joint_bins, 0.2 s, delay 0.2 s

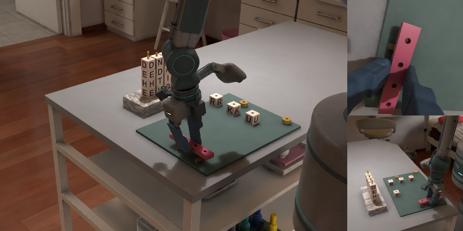R joints -28 50 119 -37 21 -121, 424 147 43, 2 -23 -97, 8 -97 23, 23. Torso joints 220. Base. Camera -387 827 679, 70 -53 -47, -59 -81 2

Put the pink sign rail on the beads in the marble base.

137 117 117 150 151 119 49 128 128 128 128
